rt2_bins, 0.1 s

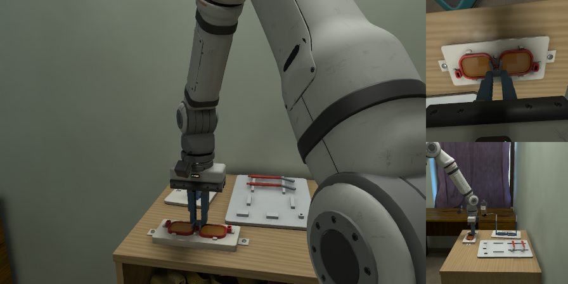R 548 -99 941, 1 0 -100, 68 73 0, 14. Base. Camera -61 241 1310, 82 -51 -27, -53 -85 0

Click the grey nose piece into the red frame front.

0 128 128 125 128 128 128 255 128 128 128
